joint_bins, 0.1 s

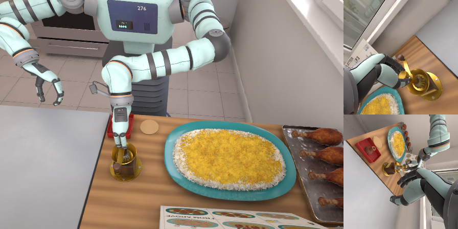R joints 49 72 -28 120 103 -69 -15, 492 -204 217, 44 -5 -90, 18 98 4, 35, tips 13 16 104, 18 63 106, 4 63 105. L joints 96 34 -81 88 85 -97 119, 585 26 163, 0 0 -100, -98 -20 0, 18, tips 13 -24 104, 17 -55 105, 3 -54 105. Torso joints 234. Base. Camera 968 152 728, -66 3 -75, -4 100 7

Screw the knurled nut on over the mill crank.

128 128 128 128 128 128 128 110 128 128 128 128 128 128 128 128 128 127 128 128 127 127 129 128 12 128 128 128 128 128 128 128 128 128 128 128 128 128
